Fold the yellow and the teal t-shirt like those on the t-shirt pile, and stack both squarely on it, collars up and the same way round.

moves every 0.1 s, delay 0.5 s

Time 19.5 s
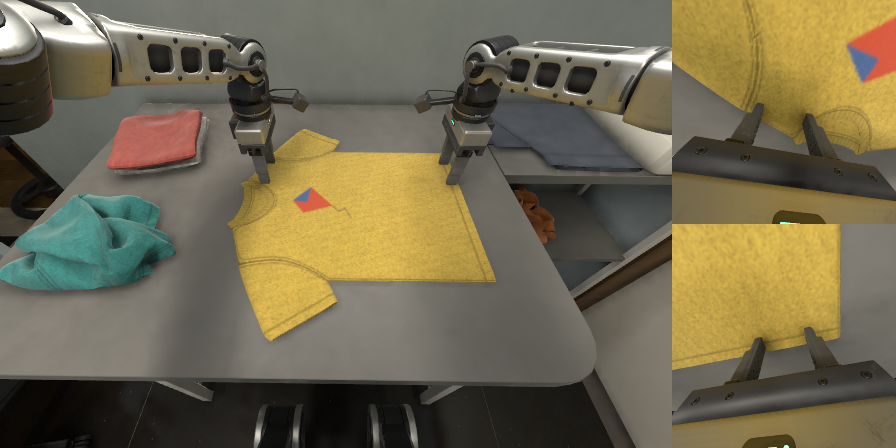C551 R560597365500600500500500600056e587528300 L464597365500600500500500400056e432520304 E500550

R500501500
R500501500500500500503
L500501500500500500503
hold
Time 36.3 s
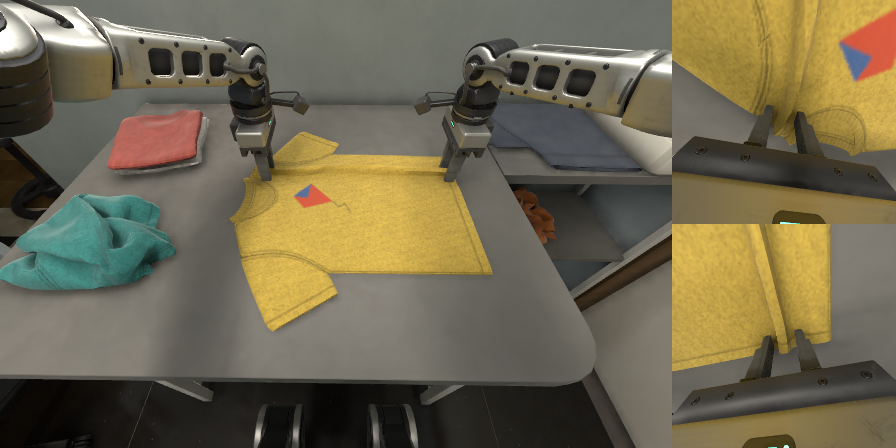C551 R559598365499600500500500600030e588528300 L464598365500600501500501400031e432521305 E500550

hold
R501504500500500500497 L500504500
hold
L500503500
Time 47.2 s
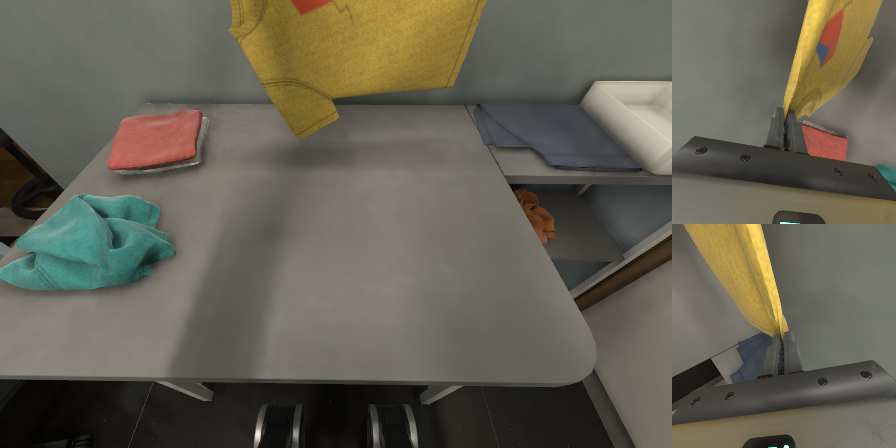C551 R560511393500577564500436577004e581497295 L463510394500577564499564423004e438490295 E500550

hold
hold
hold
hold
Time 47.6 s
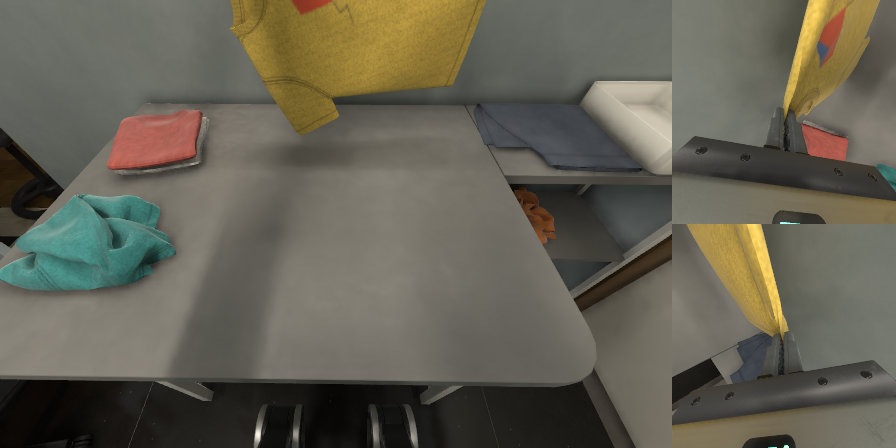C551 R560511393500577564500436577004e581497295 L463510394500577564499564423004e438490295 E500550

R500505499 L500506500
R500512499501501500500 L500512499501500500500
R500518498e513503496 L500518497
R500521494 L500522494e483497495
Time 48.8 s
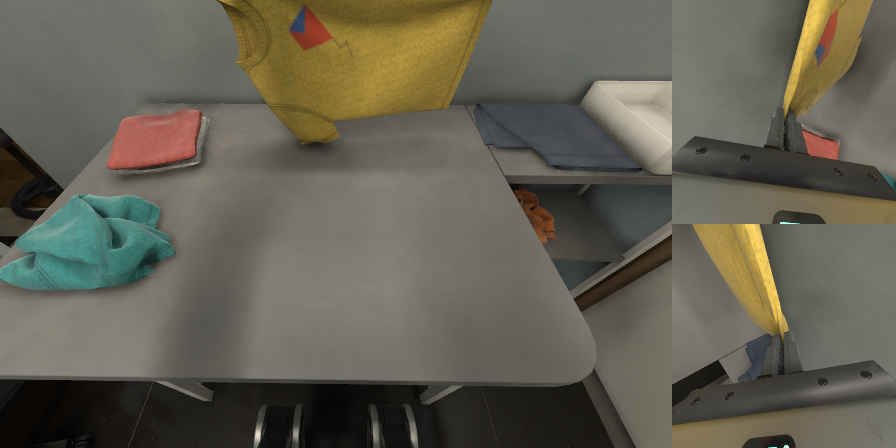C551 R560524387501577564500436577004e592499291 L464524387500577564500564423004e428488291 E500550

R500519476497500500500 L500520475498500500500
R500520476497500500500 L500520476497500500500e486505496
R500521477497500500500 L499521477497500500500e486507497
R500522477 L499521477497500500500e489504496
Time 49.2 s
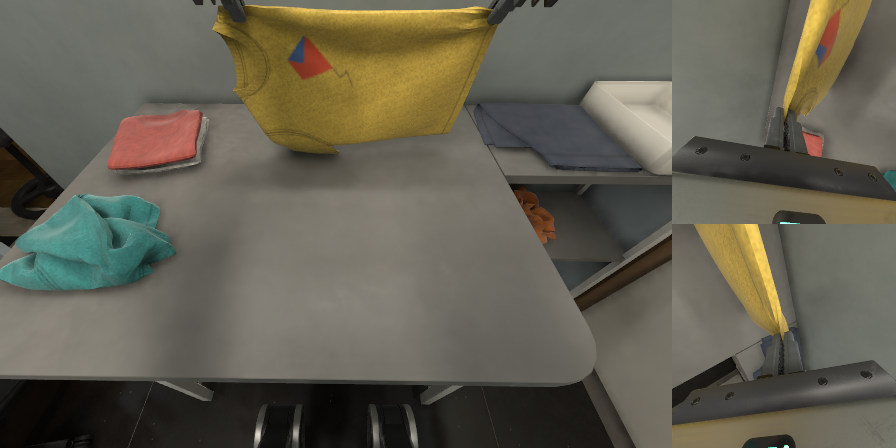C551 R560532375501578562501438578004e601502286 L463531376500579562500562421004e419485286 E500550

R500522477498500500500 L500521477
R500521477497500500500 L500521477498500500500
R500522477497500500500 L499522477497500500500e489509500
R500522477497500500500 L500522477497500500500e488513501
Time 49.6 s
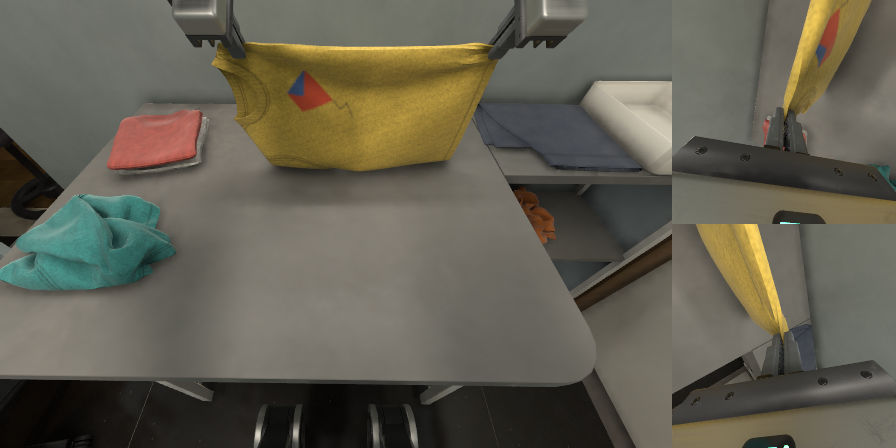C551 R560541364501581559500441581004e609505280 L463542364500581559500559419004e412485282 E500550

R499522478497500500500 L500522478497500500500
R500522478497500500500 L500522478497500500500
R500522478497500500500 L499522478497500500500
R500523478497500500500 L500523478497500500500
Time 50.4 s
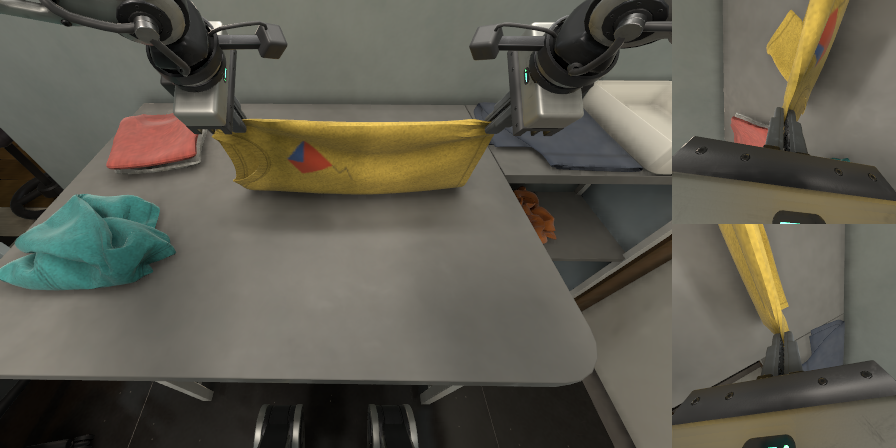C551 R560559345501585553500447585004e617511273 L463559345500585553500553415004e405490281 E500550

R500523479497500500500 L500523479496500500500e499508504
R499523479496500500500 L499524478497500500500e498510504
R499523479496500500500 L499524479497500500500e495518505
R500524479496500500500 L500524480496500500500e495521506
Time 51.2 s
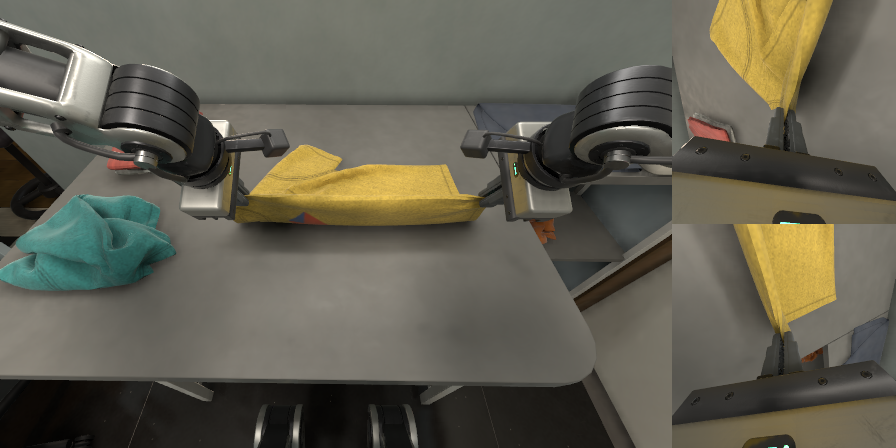C551 R560581325501590544500456590004e622519267 L463581325500590544500544410004e400501284 E500550

R500512483498500500500 L500511483
R500508487 L499508487498500500500e498509501
R500504493499500500500 L499504493e498507500
L500501498
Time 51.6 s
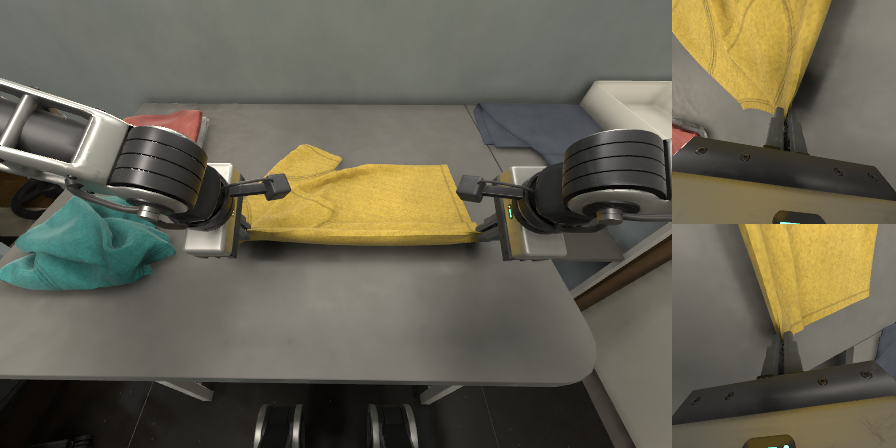C551 R560591315501592540500460592004e623523265 L463591316500592540500540408004e399508286 E500550

hold
hold
R500500500500500500527 L500500500500500500526
hold
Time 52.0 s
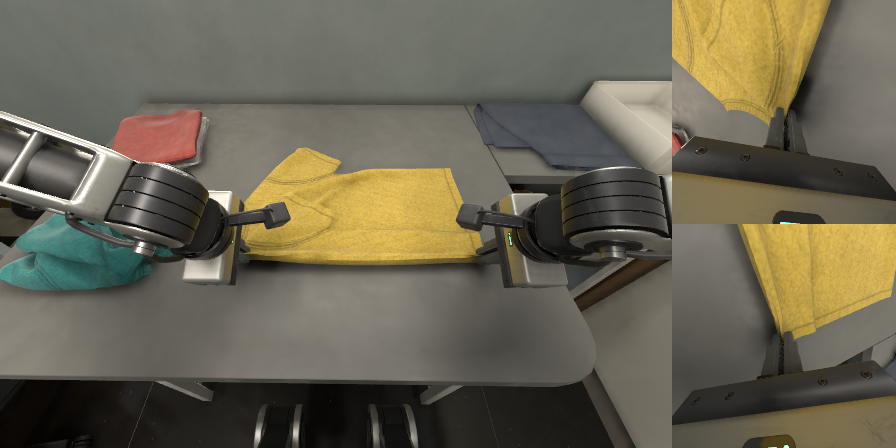C551 R560595310501592538500462592004e624525264 L463595310500593537500537407004e399511287 E500550

R500499500
hold
L500499500
hold
hold
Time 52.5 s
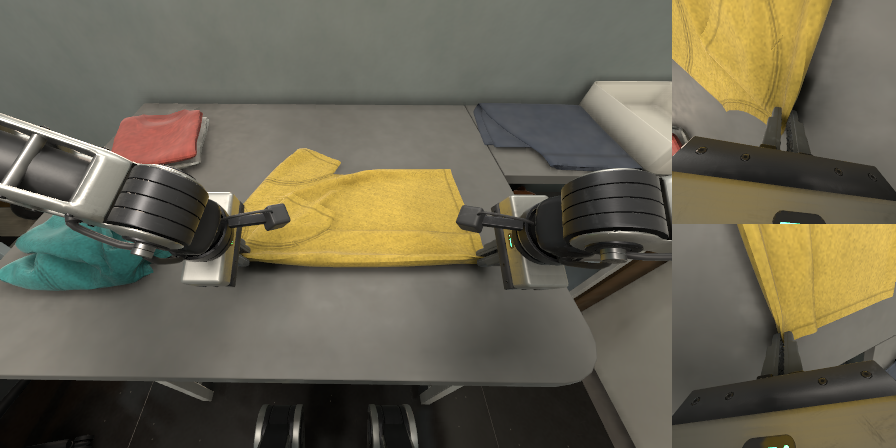C551 R560595310501593538500462593027e624525264 L463595310500593537500537407030e399511287 E500550

R500499500
L500499500
hold
hold
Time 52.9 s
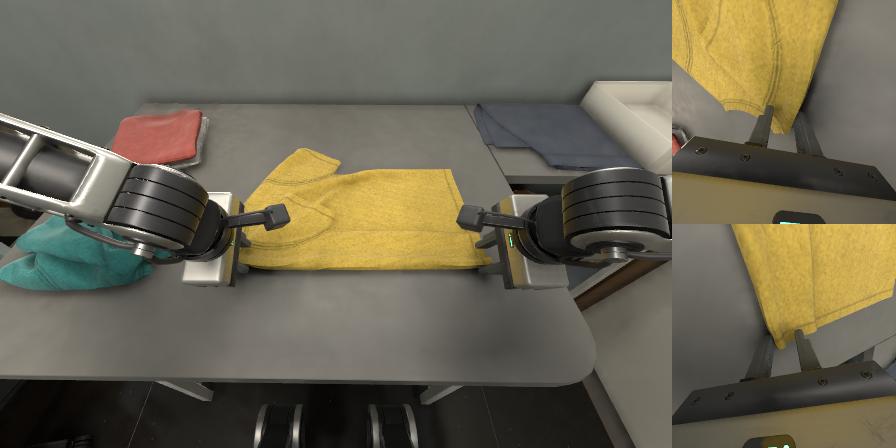C551 R560595310501593538500462593031e624525264 L463595310500593537500537407030e399511287 E500550

hold
R500494496 L500494496
R500487493499500500500 L500487493499500501500
R500480491498500500500 L500480491498500501500
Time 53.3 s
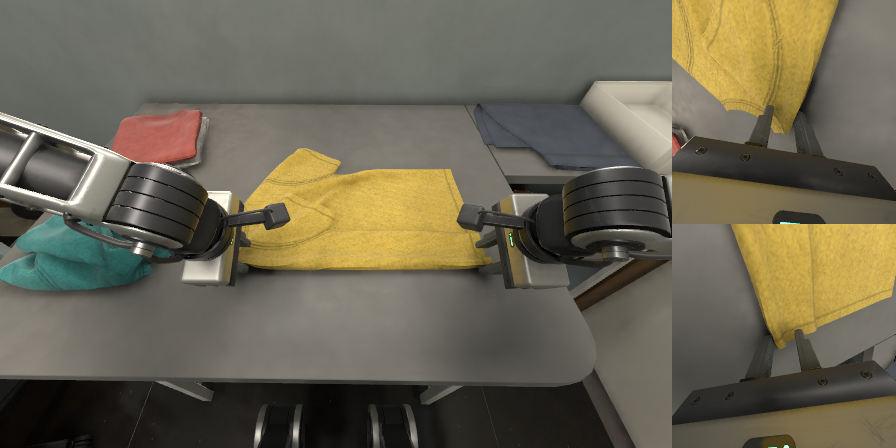C551 R560594310501593538500462593031e624525264 L463594310500593537500537407030e399511287 E500550

R500476492497499500500 L500476491498501500503
R500475495496496500500 L499475494496504501500
R500477498494493499504 L499477499494508502500
R501479501493489498500 L498479503493511502500
R501481504493487497503e497488503 L496481505493512502504e494490488
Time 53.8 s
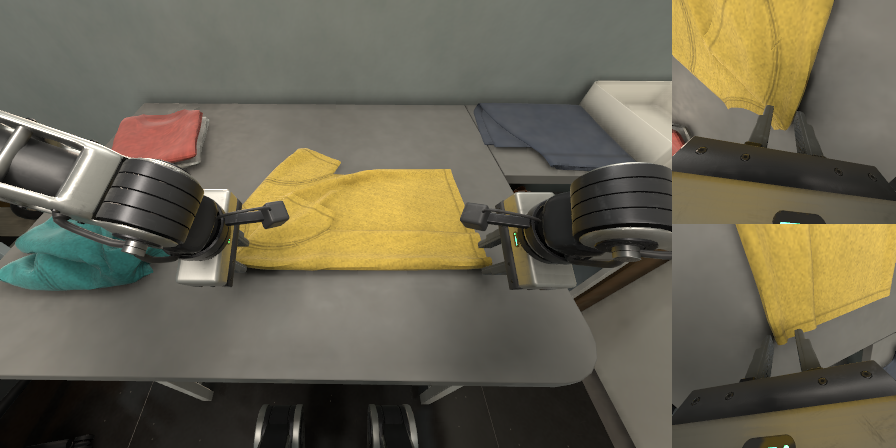C551 R560591308501593537500463593031e625523261 L463591308500593536500536407030e398508285 E500550

R502482507493487498500e495487505 L495482506493513502500
R503483509492487498503 L494483509493513503500
R504483511492487498500 L492483511493514503500
R505483513493487497500 L490483513492514503505
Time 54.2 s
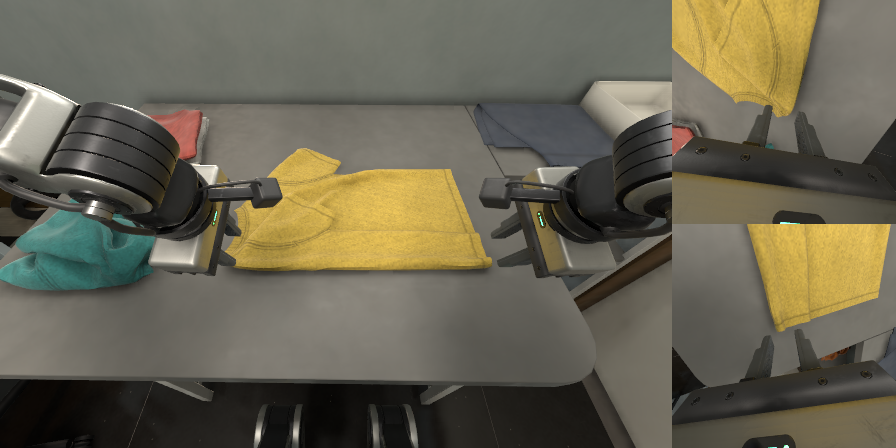C551 R560580306499595530493470595035e626520259 L463580306501595530491530405033e395503279 E500550

R505483516493486497500 L490483516492513502500
R505484518493487498504 L489484518493513502500
R505485518493488498500 L489486518494513502500
R505487517494489498500 L490488517494511502503
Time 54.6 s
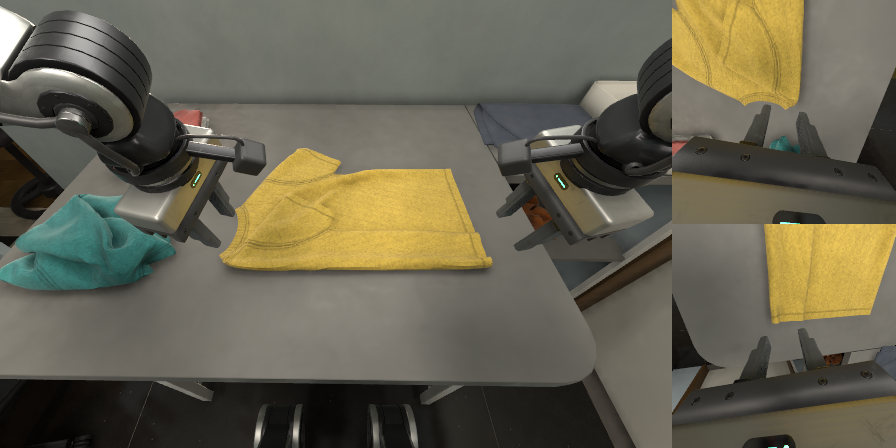C551 R561572309497598518472482594040e624515262 L460572309502598519472519406037e393500276 E500550

R504490515495491499500 L492490515495509502500
R503493512497494499500 L493493512497507502500
R502497507499497499500 L496496507
hold
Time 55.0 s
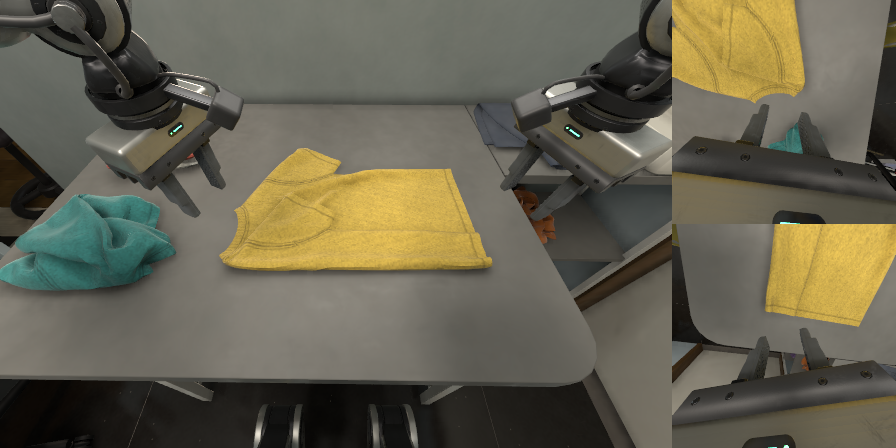C551 R563565315498600508456492589044e621512266 L456565315502600508455509411042e393500276 E500550

L500500500500500500500
R500500500500500500500
hold
B501500500
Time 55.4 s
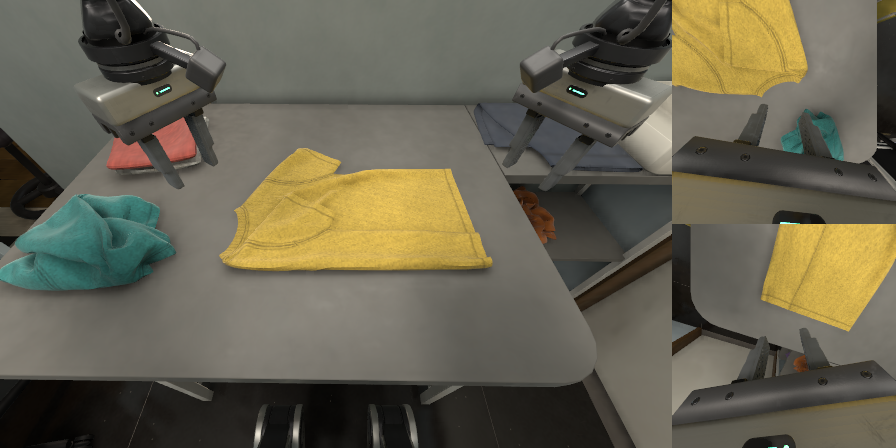C551 R564561322499600501444499583044e617510272 L453561322500600501443501418045e395500278 E500550

B509500500
B523500500
B532500500
B530500500
B518500500
hold
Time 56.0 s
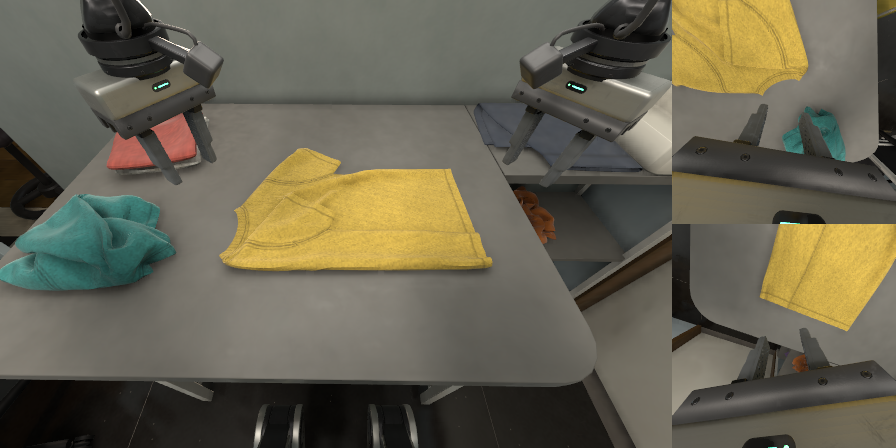C551 R565560322500600500443500582044e617510273 L452560322500600501442501418045e395500279 E500550

hold
hold
hold
hold
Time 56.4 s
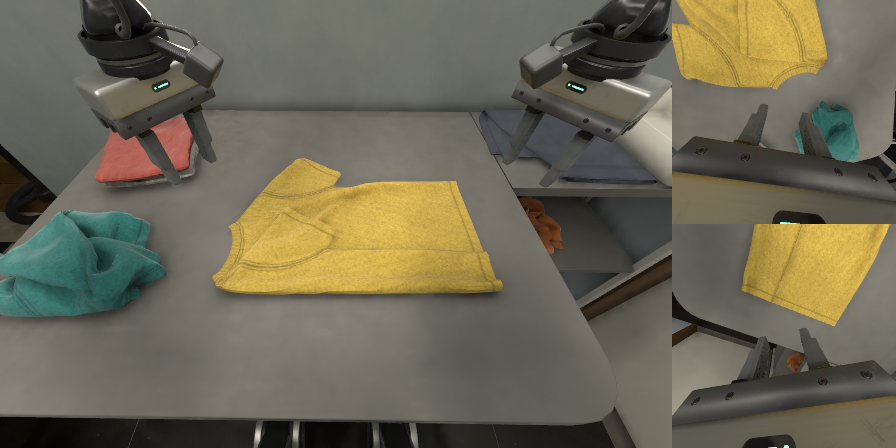C551 R565561322500600500443500582044e617509272 L452561322500600500442500418045e395500278 E500550

hold
R499500504500502500500 L505500506500498500500
R498501509500505500500 L510501513500495500500
R496502513500507500500 L514502520500493500500
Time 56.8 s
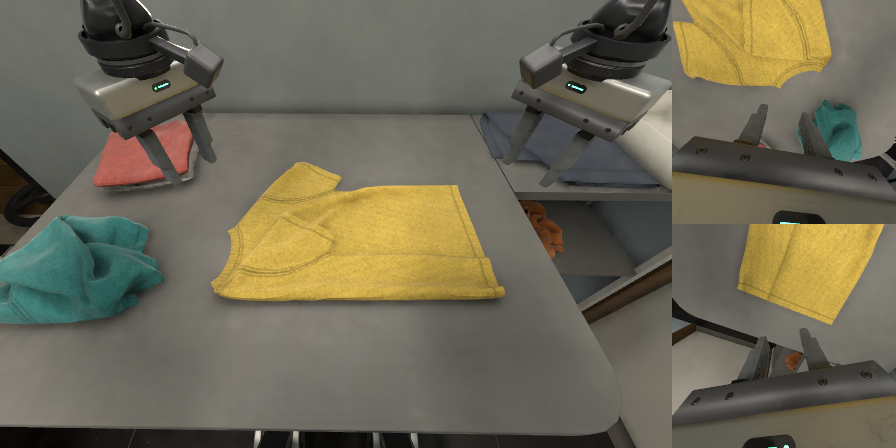C551 R565561322500600500443500582044e617509272 L452561322500600501442500418045e395500278 E500550

R496503516500509500500 L517503525500491500500
R495505519500511500500 L521505529500489500500
R495507520500513500500 L523506531500487500497
R495508521500514500500 L523508532500486500500
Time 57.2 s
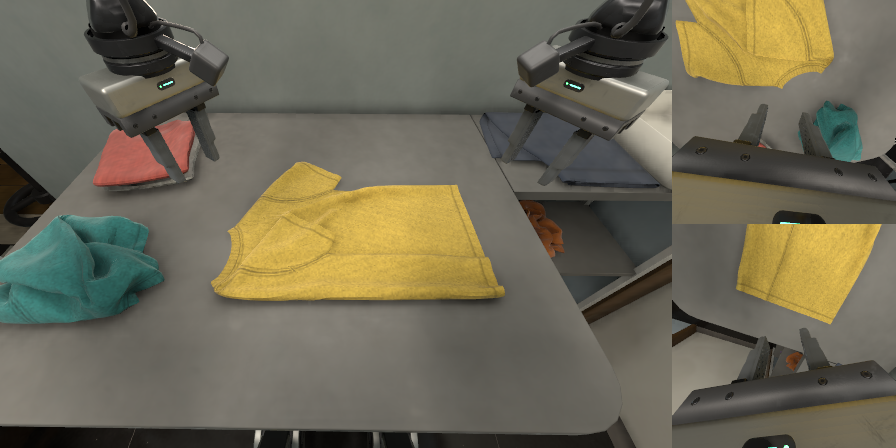C551 R564560323500600500445500583044e617509273 L454561324500600501444500417045e396500279 E500550

R495509521500514500497 L522510532501486500500
R495512519500514500500 L521512531501486500500
R495513518501515500500 L520513529500485500500e533508515
R496514517501515500500 L518514527500485499500
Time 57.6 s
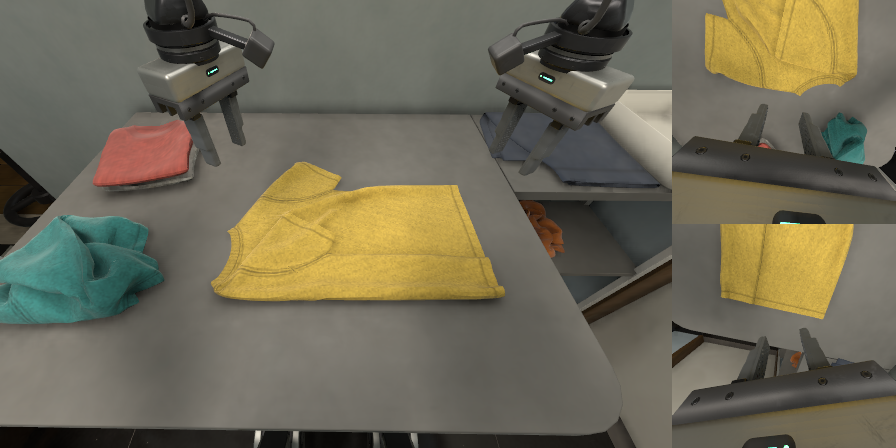C551 R562563332500600500460500592044e611509279 L463563337500600500460500409042e409500290 E500550

R497515516500514500500 L516515526501486500500
R497518514500511500500 L515517525501488500500
R498521513500508500500 L514520523501492500500
R499526512500505500500e491508509 L512526522500496500500
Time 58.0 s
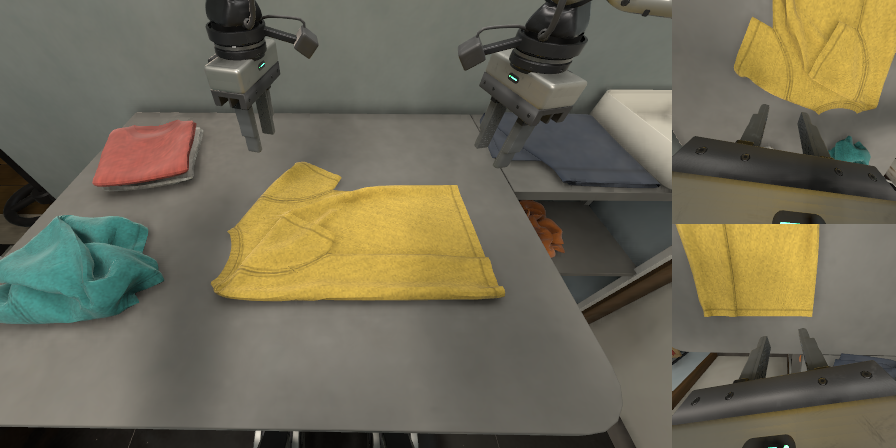C551 R560568340500600500482500598041e606510285 L472568351500600499481499402042e424504298 E500550

R498530512 L511531521
R499530509 L509531517
R499529506 L507529513
R500524504 L504524509
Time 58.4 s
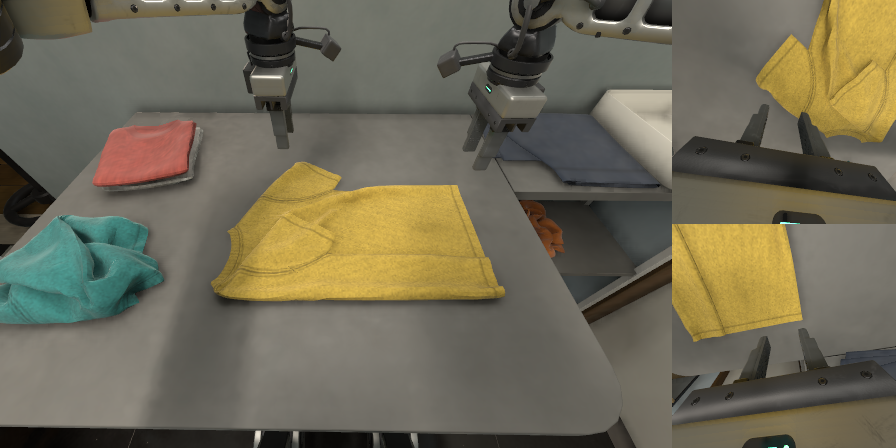C551 R559574346500600500498500600041e603512289 L478574361500600500498500400042e434509303 E500550

R500518503 L502519506501500500500
R500509501 L500510504
R499503500 L500503501
hold
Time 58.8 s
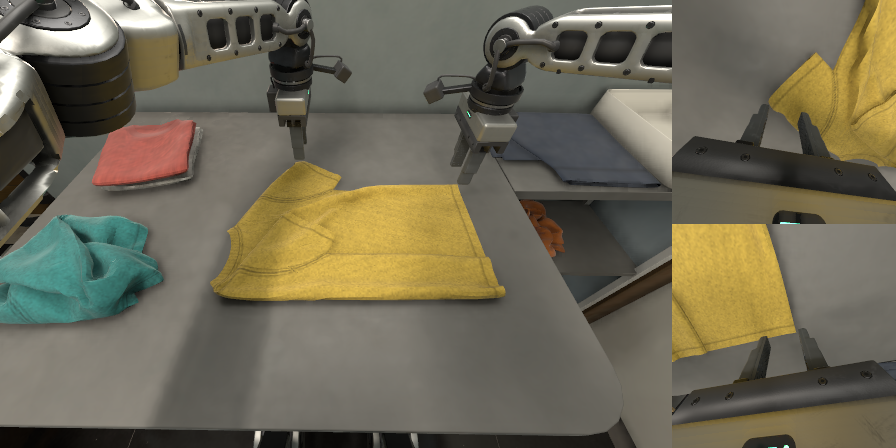C551 R558588351500600499501501600041e598518293 L483588369500600499500499400042e451524306 E500550

R500500500
hold
R501502500 L499502500
R501505500 L499504500
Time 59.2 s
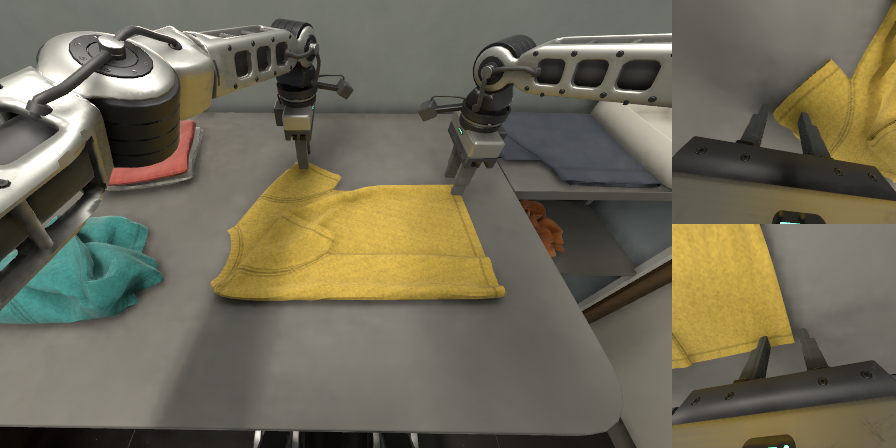C551 R558593352500600500501500600041e597521294 L483594371500600500500500400042e455529305 E500550

R501506500 L499506500
R501505500 L499506500
R500504500 L499504500
R500503500 L499503501
R500502500 L500502500
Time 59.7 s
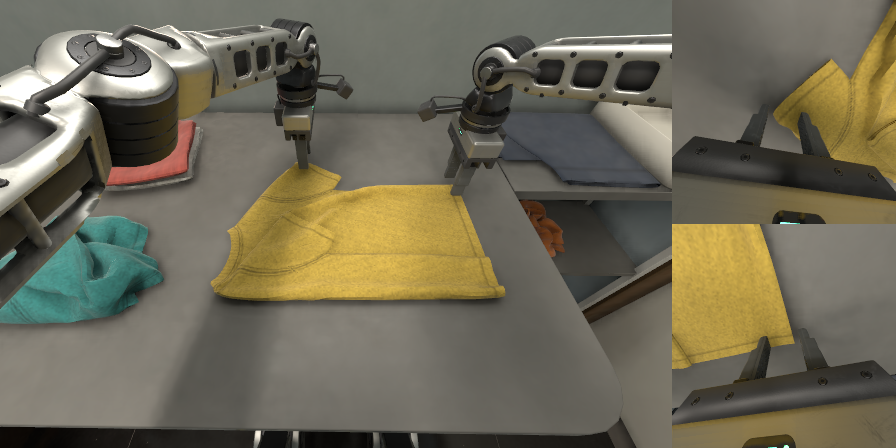C551 R558594352500600500501500600041e598521294 L483594371500600500500500400042e455529305 E500550

R501502500 L500502500
hold
hold
hold
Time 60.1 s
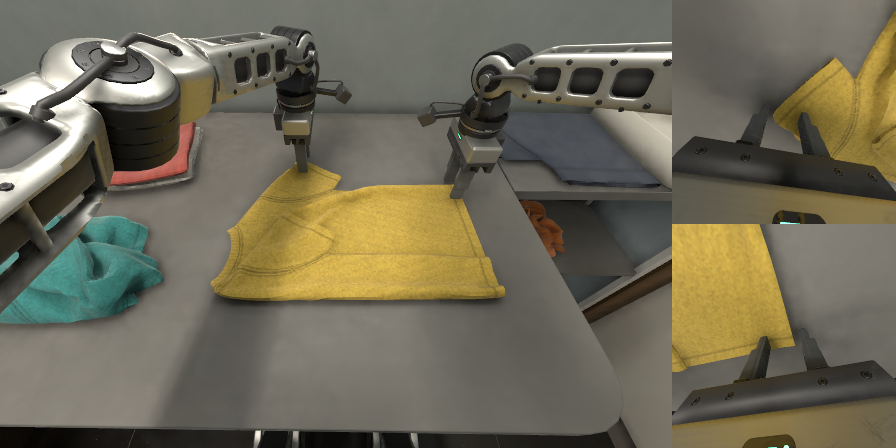C551 R558596352500600500501500600041e597522294 L483596371500600500500500400042e455530305 E500550

hold
R500501500 L500501500
R500502500 L500502500
R500503500 L500502500
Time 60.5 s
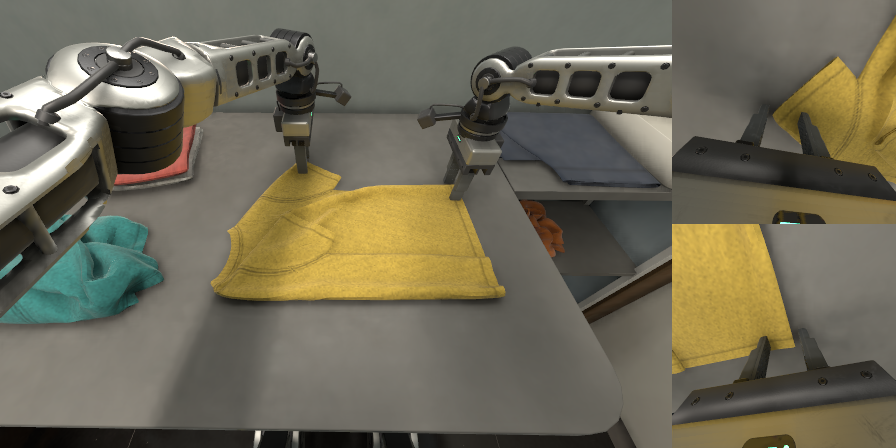C551 R559597352500600500501500600041e598522294 L483597371500600500500500400042e455531305 E500550

R499504500500500500495 L500502500500500500494
R500504499
R500504499500500500496 L500502500500500500497
R500504498 L500502499
R500504498500500500496 L500503499500500500496
hold
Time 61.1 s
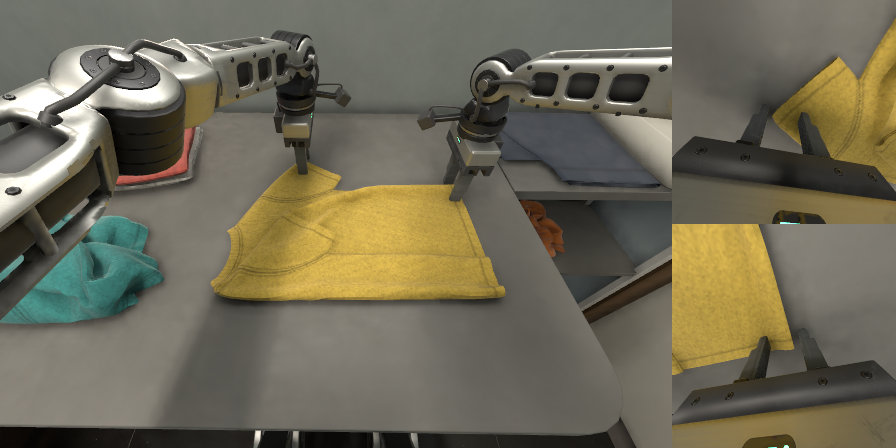C551 R558597352500600500501500600036e597523295 L483597371500600500500500400036e455531305 E500550

R500503498500500500496 L500503500500500500495
hold
R500503498500500500496 L500503500500500500496
R500504498 L500504499
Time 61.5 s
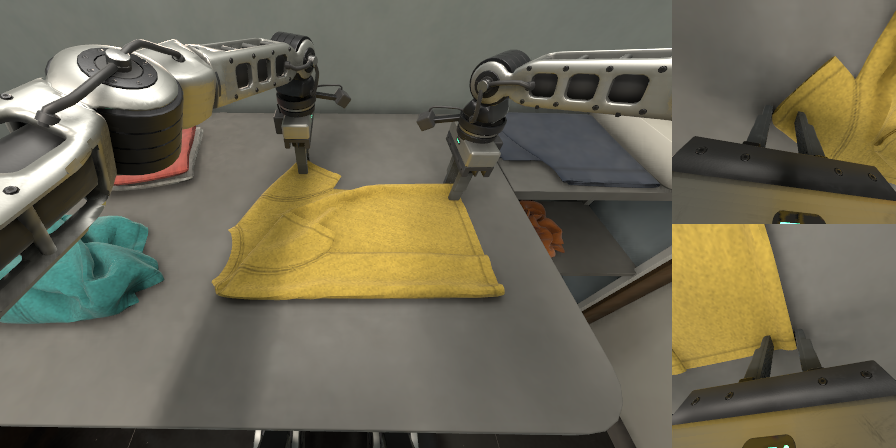C551 R558597351500600500501500600028e598523295 L483598371500600500500500400029e454531306 E500550

R501504498500500500496 L500503499500500500496
hold
R500504498500500500496 L500504500500500500496
R500504497
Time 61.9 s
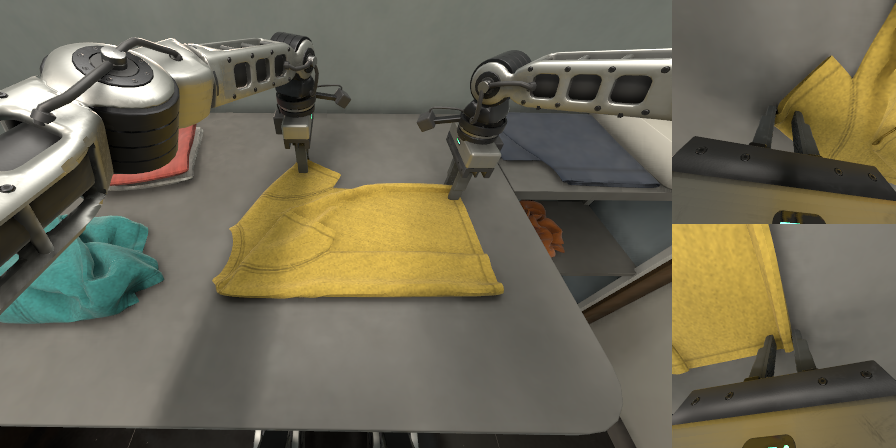C551 R558597351500600500501500600020e598523294 L483598371500600500500500400020e454531306 E500550

R500504497500500500497 L500503500500500500497
L500503499
R501504498499500500497 L500504499500500500497
R501505497
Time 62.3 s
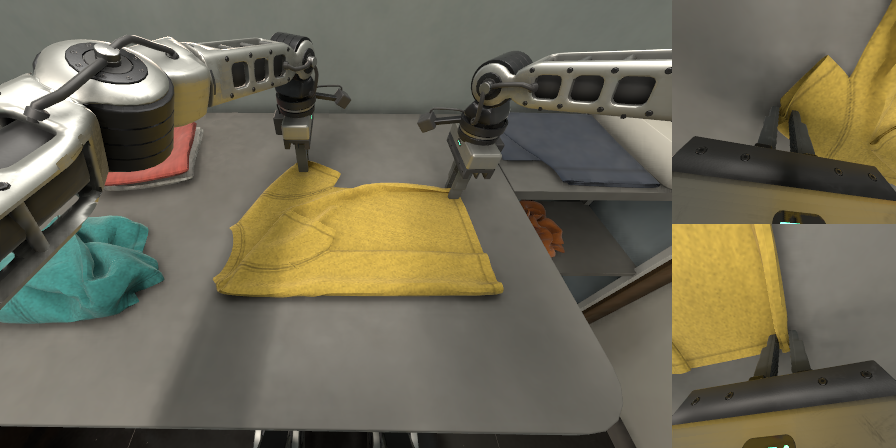C551 R558597350500600500501500600012e599523294 L483598370500600500500500400012e453530306 E500550

hold
R500505497 L500503499
hold
R500505497 L500504499
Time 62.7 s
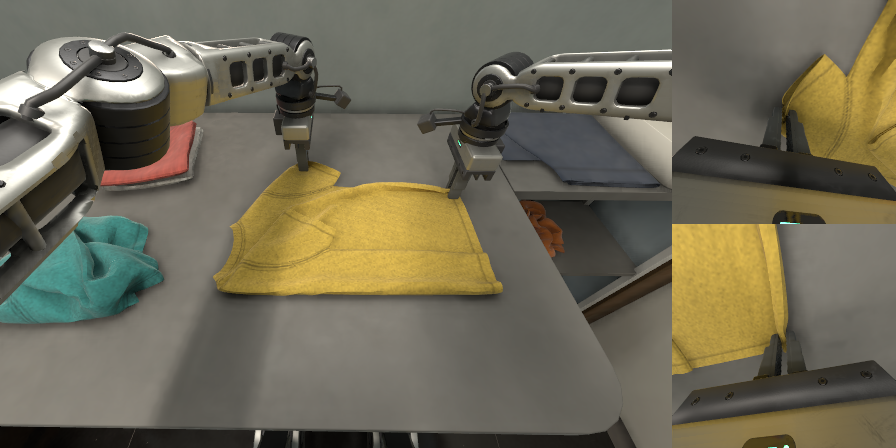C551 R558597349500600500501500600003e599522294 L483598370500600500500500400004e452530306 E500550

hold
hold
hold
R501504499 L500503499
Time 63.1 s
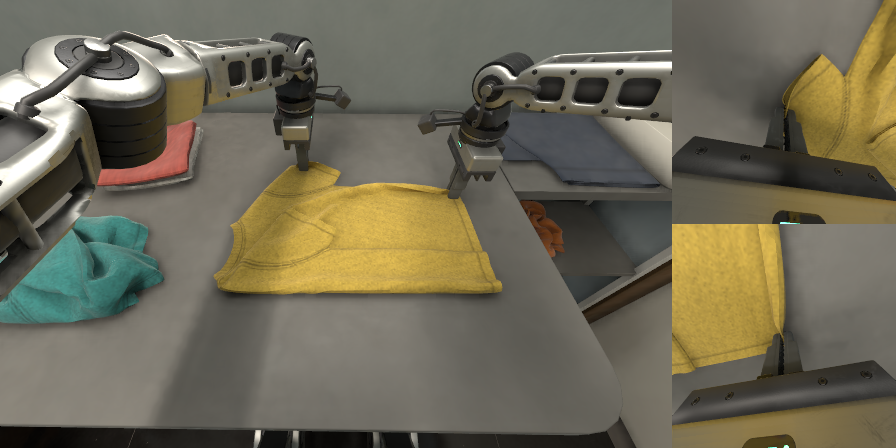C551 R558597349500600500501500600003e600522293 L483598370501600500500500400004e452529306 E500550

R501502498500500500500 L500498499
R501500498502500500500 L500493498501500501500
R501496498503500500500 L499485497502500501500
R500493497504500500500 L499480495503500500500
R500491497505500500500 L500477492503500500500
R501490496505499500500 L500476489504500500500
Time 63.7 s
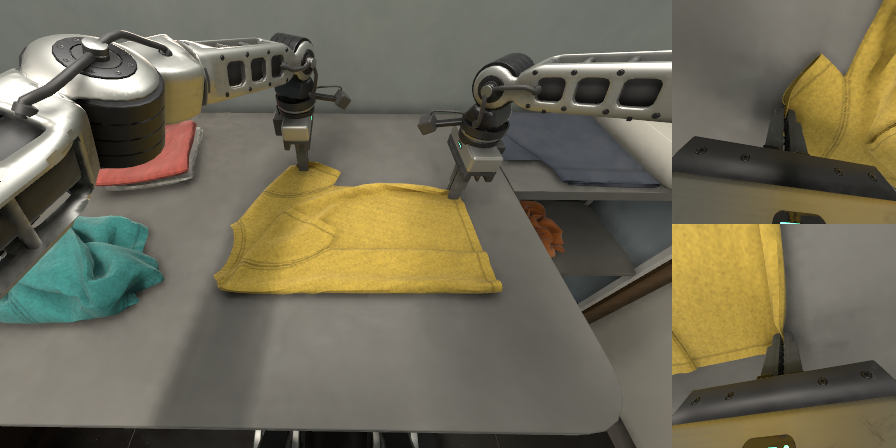C551 R558597349500600500501500600003e600522293 L483598370501600501500501400004e451529306 E500550

R501491496505500500500 L499476487504500500500
R500492496505500500500 L499477485504500500500
R500493494505500500500 L500480482503500500500
R499494494505500500500 L500482480503500500500
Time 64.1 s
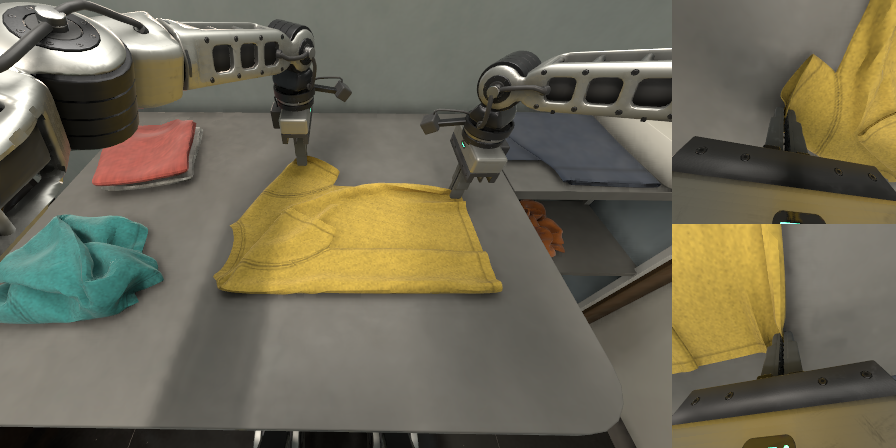C551 R559595347500600506501494600003e603520290 L482591368500600504499504400004e444521305 E500550

R500495494505500500500 L500485478504500500500
R500496493505500500500 L500489476504500499500
R500496492505500500500 L500491475503500500500e485482490
R500497492505500500500 L500493475503500500500e488482490
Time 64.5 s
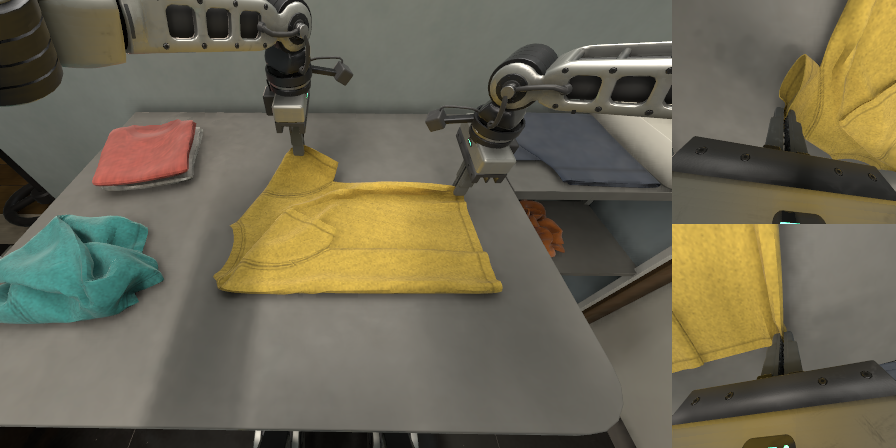C551 R559591345500599513500487599003e607518286 L482580362499599510499510401004e434510303 E500550

R501498492505500500500 L500495474503500500500
R500498492505500500500 L499496473503500500500
R500499493505500500500 L499498473503500500500
R500500493504500500500 L500500474503500500500
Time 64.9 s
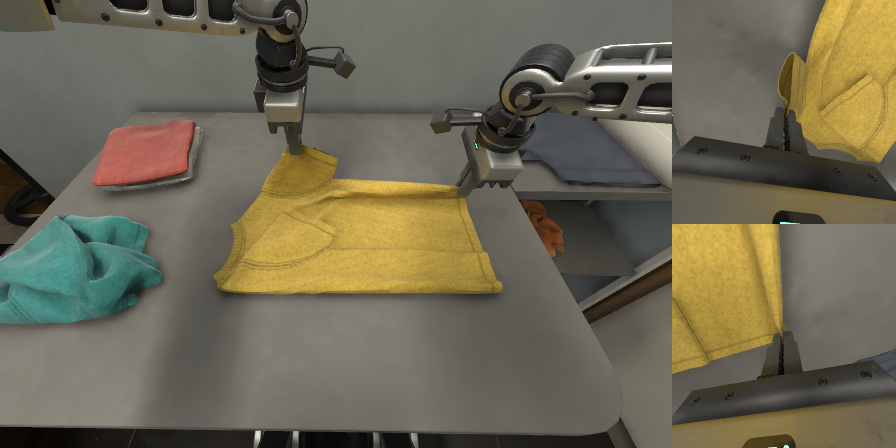C551 R559589342500598521500479598003e610518283 L482574352500599516499516401004e427502299 E500550

R500501493504500500500 L500503474503500500500
R500501493505500500500 L500505474503500500500
R500502492505500500500 L499507474504500500500
R500503492505500500500 L500508475504500500500
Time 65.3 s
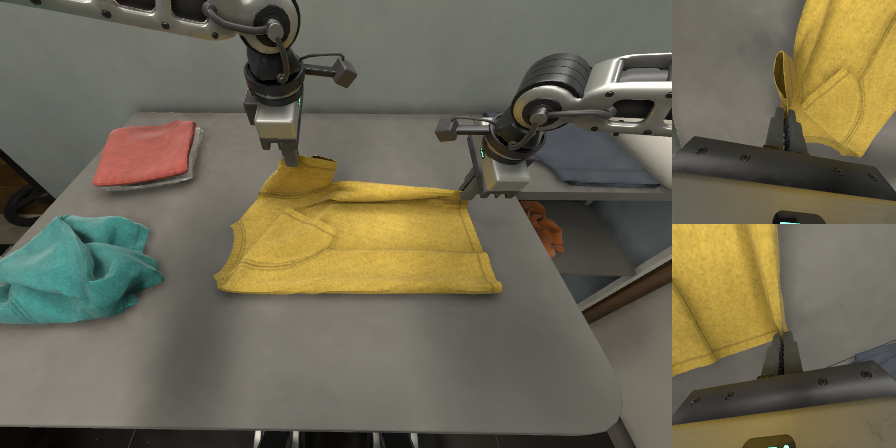C551 R559588339500596528500472596003e613518280 L482572341500598521499521402004e423498295 E500550

R500504493505500499500 L500510476503500500500
R500505493505500499500 L500513477503500500500e504495499
R500505493505500500500 L500516479503500500500
R500506494505500500500 L500518480504500500500
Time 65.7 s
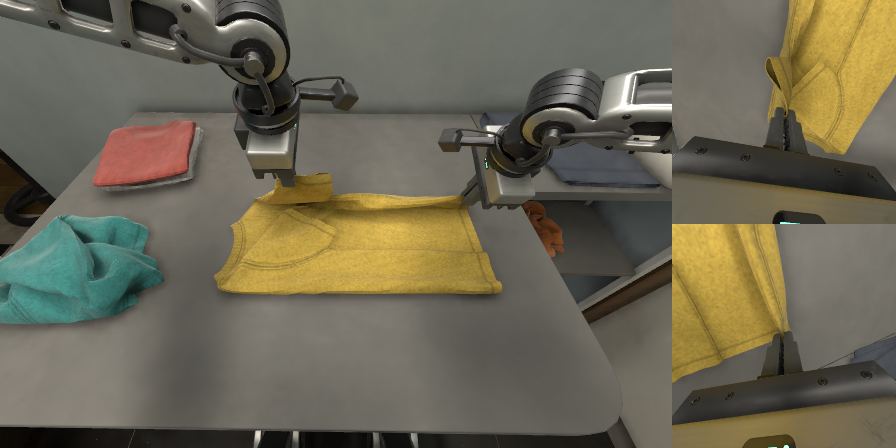C551 R559588336500593536500464593003e616519276 L482574328500596527499527404004e419493292 E500550

R500507495506500500500 L499521482504500500500
R500507495506500500500 L500521484504500500500
R500507495506500500500e502503497 L500520487505500500500
R500506496506500500500 L500518489505500500500
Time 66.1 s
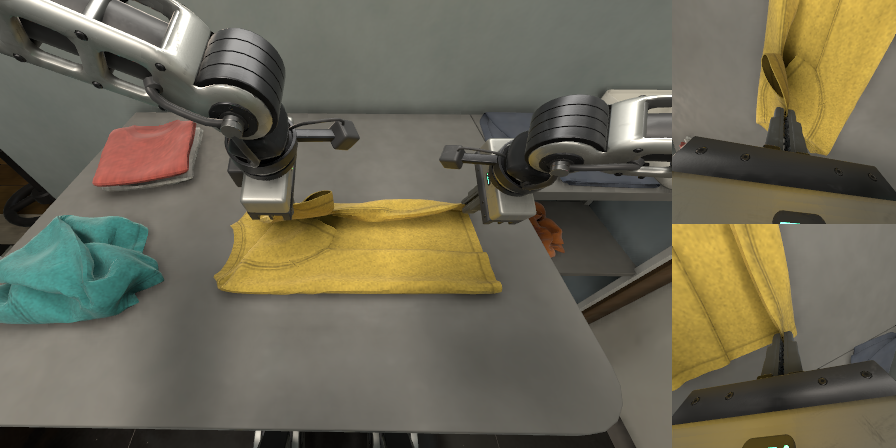C551 R559590333501591542500458591003e618520274 L482578319500595531500531405004e419492291 E500550

R500504497505500500500 L499516493504500500500
R500504497504500500500 L500512496
L500507498501500500500
hold
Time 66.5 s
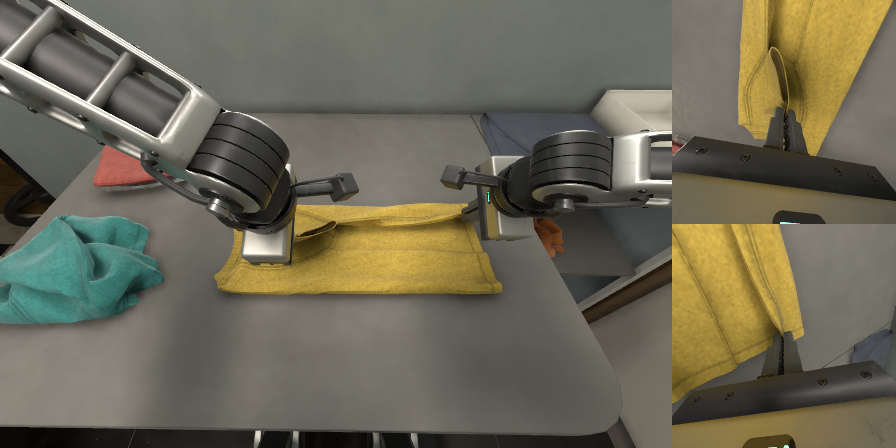C551 R559593330500586551500449586003e620523272 L482587310500592538499538408004e424495295 E500550

hold
hold
hold
hold
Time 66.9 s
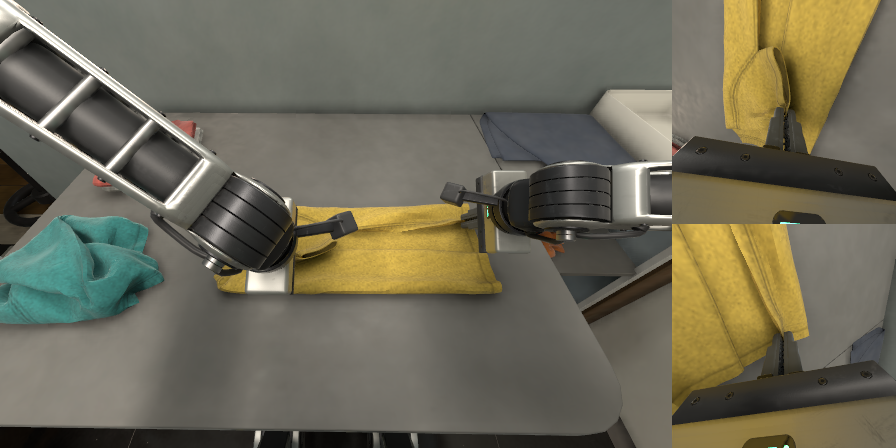C551 R559595329500582557500443582003e620525271 L482594308500591542500542409004e427499298 E500550

hold
R499500497
R500500493 L500500499
R500500491
R500500492
R500500495 L500500499
hold
